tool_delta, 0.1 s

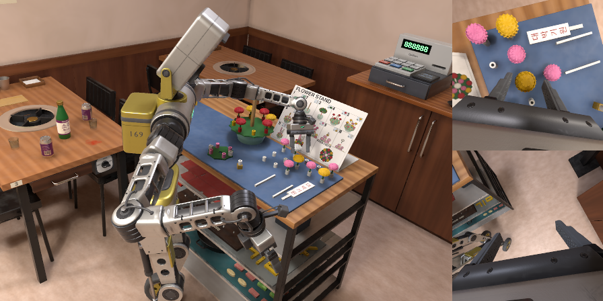R 163 781 795, 38 91 20, 46 0 -89, 110. L 401 890 1557, 10 91 -41, -97 0 -23, 62. Base. Camera 1000, 4 51 86, 100 -7 0

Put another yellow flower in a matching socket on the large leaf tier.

R500500500 L495499511 B500500500
